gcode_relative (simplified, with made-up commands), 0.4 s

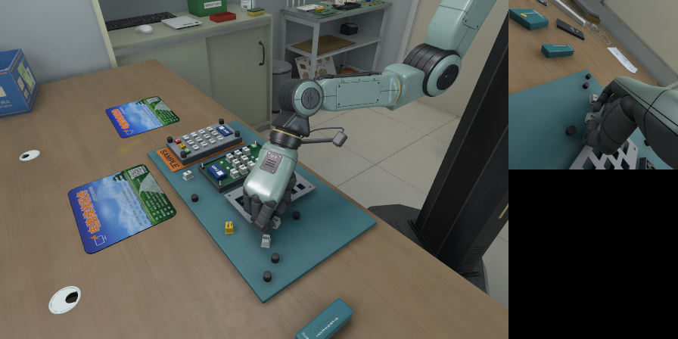R 586 255 21, 0 0 -100, 64 77 0, 10, tips 23 36 128, 23 76 130, 8 52 89, -13 48 80. Base. Camera 656 705 522, -6 -78 -62, -100 9 -2

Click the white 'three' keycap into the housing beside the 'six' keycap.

G91 G1 X0.0 Y0.0 Z0.0 A0.0 B0.0 C0.0 S3.0
M100 (thumb) -1.0 4.8 1.0
M100 (index) 1.2 -5.4 0.4
